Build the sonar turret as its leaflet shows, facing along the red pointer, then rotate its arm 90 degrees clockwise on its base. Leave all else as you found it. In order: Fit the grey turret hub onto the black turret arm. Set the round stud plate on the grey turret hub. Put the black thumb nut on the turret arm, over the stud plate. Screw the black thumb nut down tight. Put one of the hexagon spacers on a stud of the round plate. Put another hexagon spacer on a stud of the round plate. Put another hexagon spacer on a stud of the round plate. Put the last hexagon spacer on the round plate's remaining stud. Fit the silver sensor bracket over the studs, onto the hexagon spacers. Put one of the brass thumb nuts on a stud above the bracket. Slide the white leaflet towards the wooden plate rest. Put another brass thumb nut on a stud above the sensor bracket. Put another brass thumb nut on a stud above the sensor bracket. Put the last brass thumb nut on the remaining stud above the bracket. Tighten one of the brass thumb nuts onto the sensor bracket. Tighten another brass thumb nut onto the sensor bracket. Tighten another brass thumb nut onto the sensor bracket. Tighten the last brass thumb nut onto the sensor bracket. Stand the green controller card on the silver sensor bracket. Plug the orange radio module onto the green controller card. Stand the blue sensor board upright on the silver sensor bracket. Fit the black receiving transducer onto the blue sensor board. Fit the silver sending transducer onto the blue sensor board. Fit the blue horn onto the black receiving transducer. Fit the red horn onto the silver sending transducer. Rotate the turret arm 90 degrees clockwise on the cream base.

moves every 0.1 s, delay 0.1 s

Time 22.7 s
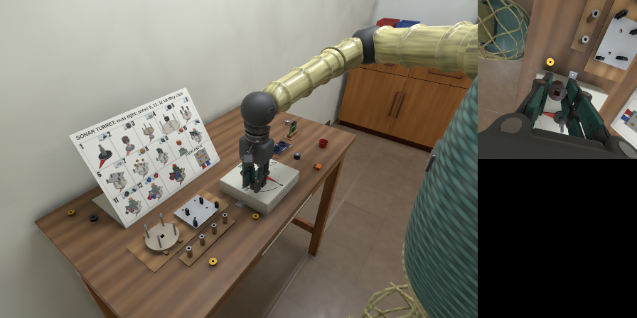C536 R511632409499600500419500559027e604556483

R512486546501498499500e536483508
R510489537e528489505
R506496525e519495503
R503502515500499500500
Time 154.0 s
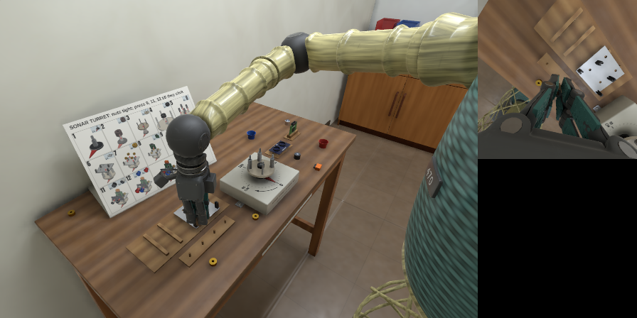C536 R475629373499600499514501599008e547559469

R542487548e560485532
R541487549501500499500e562482529
R541486549e564482525
R541486549e567483521
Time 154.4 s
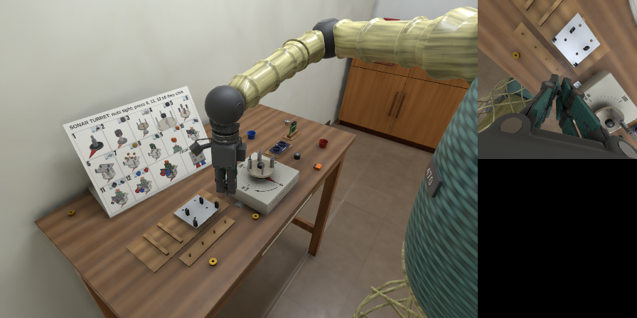C536 R493623393499600499514501599008e573552483

R541486549e571483518
R537487545
R531489538
R523493529
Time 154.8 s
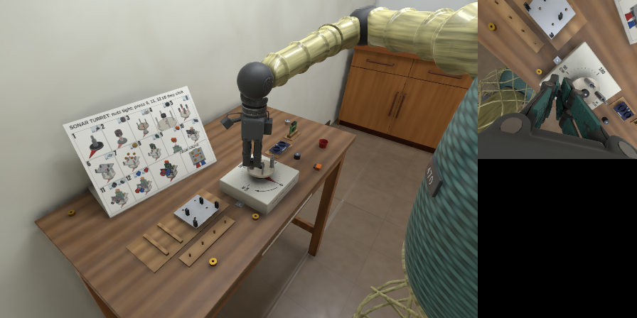C536 R510617414499600500514500599008e602544490

R515499520
R508504511
R503507504
R500507500
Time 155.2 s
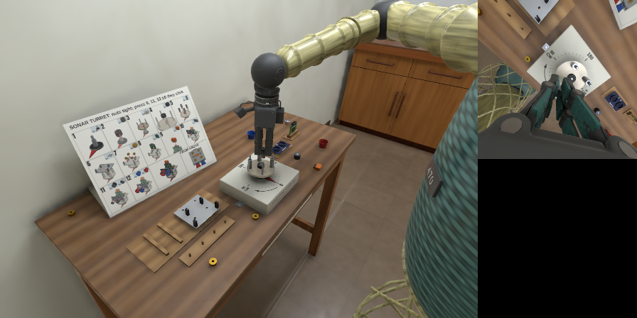C536 R518616423500600500514500599008e615541491

R500506499
R500504499
R500502499
R500501499
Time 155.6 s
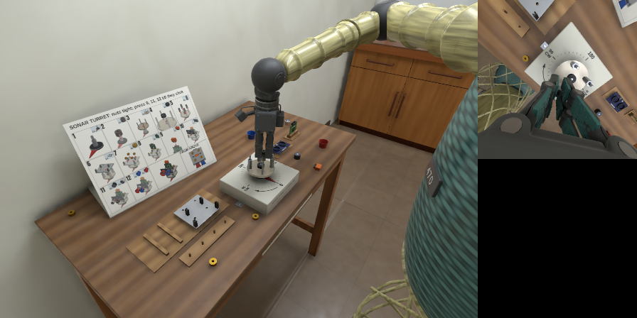C536 R518619423500600500514500599008e615542491

hold
hold
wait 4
R500501499
R500502499
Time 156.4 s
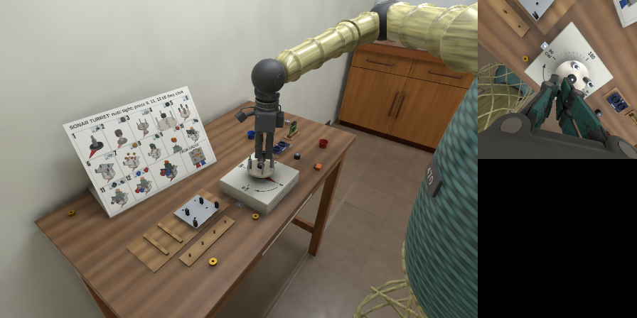C536 R518619423500600500514500599008e615542491

R500504499
R500504499
R501502499
R501501499
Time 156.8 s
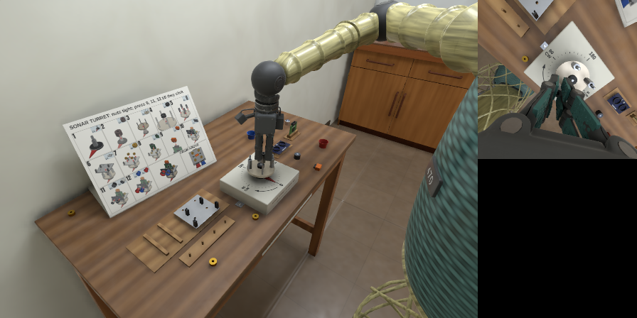C536 R518621423500600500514500599008e614542491

R500501499
R499501499500500500500
R499500500
R500500500
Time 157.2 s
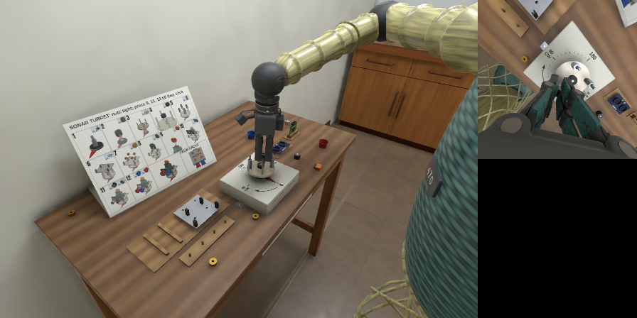C536 R518621423500600500514500599008e614542491

R500501500
R500503499
R500504499
R500505499
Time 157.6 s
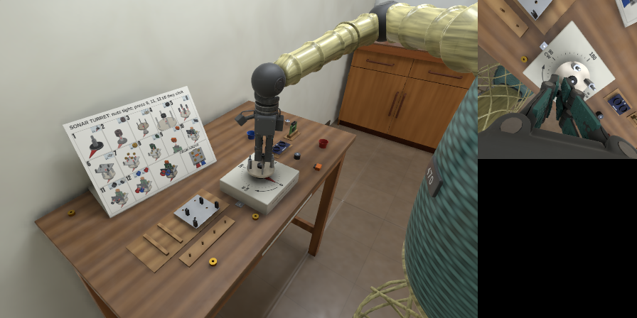C536 R518622423500600500514500599008e614543491

R500505499
R500505499e501504500
R500505500e500505499
R500505500
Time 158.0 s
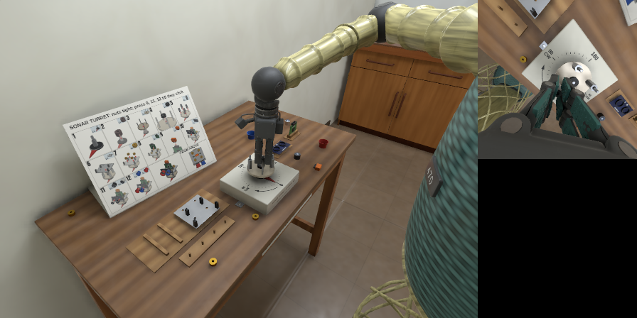C536 R518625423500600500514500599008e614544491

R500505499
R500505499
R500506500
R500506500
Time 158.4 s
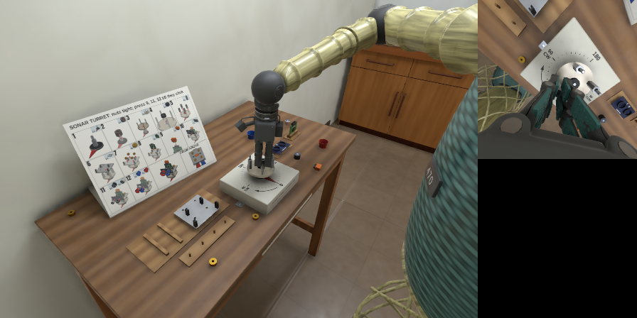C536 R518627423500600500514500599008e614545491

R500505499
R500505499
R499505499
R499505499
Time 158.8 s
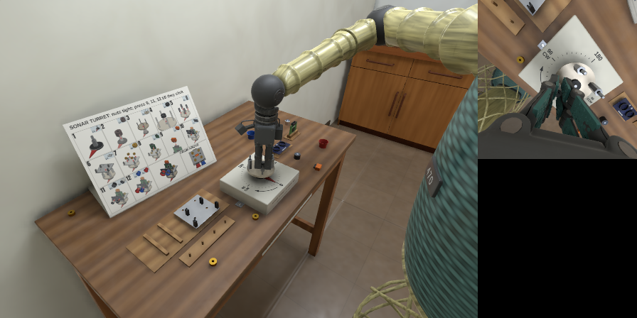C536 R518629423500600500514500599008e614545491

R500505499
R500506499
R500506499
R499505499
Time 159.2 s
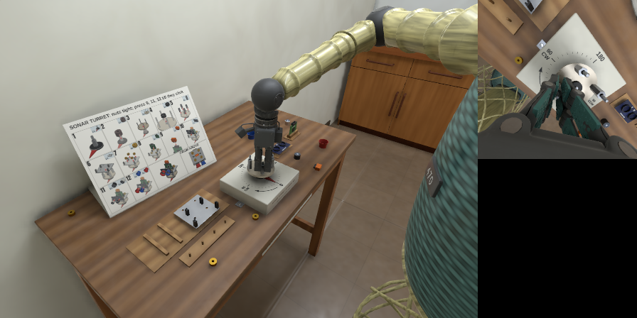C536 R518632423500600500514500599008e613546491

R499505499
R499505499
hold
R499500499
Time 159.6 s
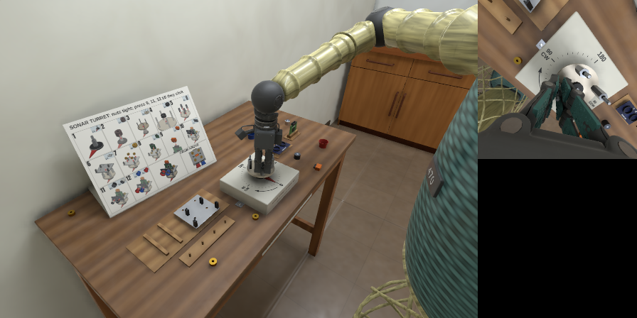C536 R518633423500600500514500599008e613546491

hold
hold
hold
hold
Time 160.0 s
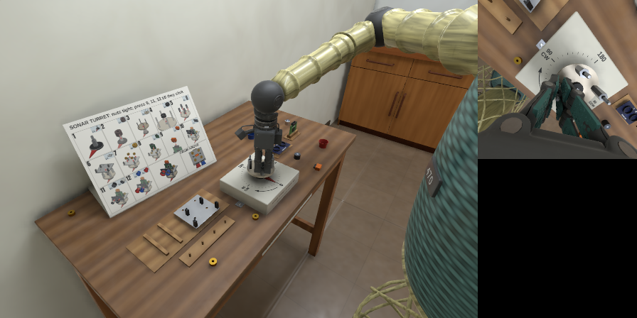C536 R518633423500600500514500599008e613546491

hold
hold
R500500499
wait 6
R500500499500500500520
hold
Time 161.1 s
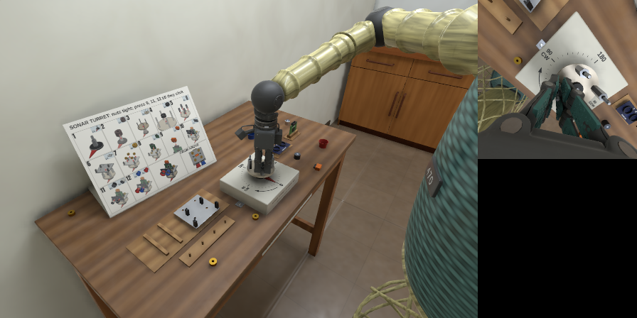C536 R518633423500600500514500599008e613546491

hold
hold
R500497500
R500488500
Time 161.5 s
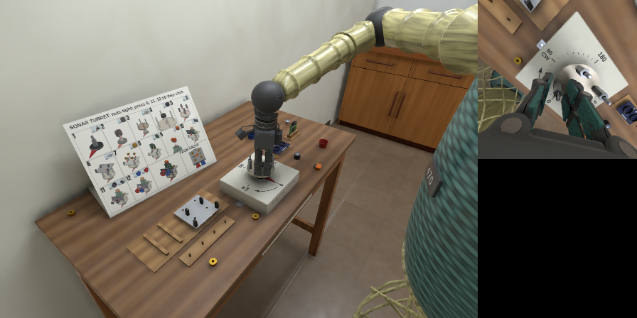C536 R518633423500600500514500599028e613546491

R499476499500499500500
R497462497500495500500
R491457496500488500500
R478470492500471500500e477495499
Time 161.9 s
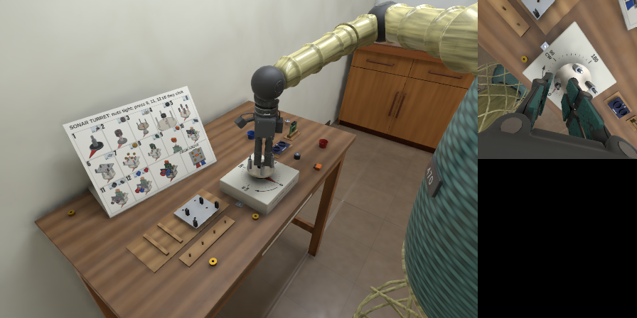C536 R517621423499600500509500600028e614543491

R465488488500455499500e461503498
R459505485500448499500
R459514486501447500500
R461517485501447501500e455507492
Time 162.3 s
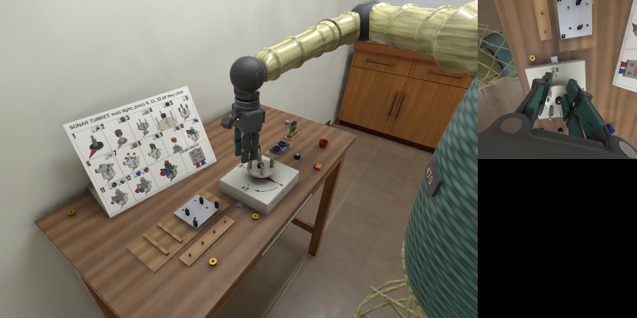C536 R502617418500600500446500584028e600542490

R461517485500447501500e456507490
R460517486500448500500e457507489
R460517487500449500500e458507487
R461517486500449501500e460505486
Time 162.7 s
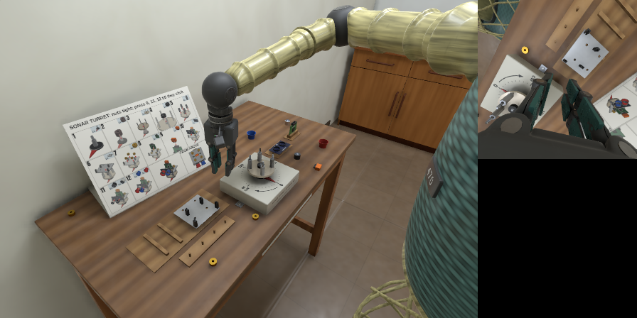C536 R485625412501600500402501521028e580545486

R463516486500449501500e461503485
R464516487500451501500e464504485
R466516488500454501500e468506485
R471513489500461501500
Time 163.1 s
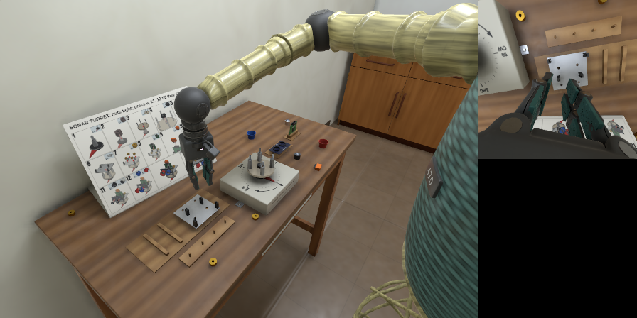C536 R467633406501600500418500442028e559547478

R480509492500472501500
R488505496500483501500
hold
R499500499500498501500
